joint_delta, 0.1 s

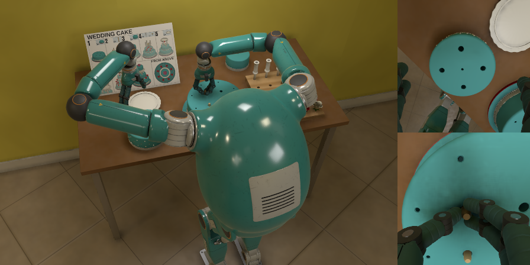R joints 102 40 -75 98 -95 88 -3, 477 -29 833, 1 -2 -100, -13 -99 2, 1, tips 0 -10 145, 12 8 146, -12 7 146. L joints 93 87 -59 115 -80 93 1, 451 300 944, 0 0 -100, 65 -76 0, 126, tips 0 75 145, 12 -74 147, -12 -74 147. Torso joints 410. Base. Camera -763 486 2104, 61 -24 -76, -37 -93 0

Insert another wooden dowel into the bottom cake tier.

R501500500500500501501507t500495500i500506500m500506500 B500500500
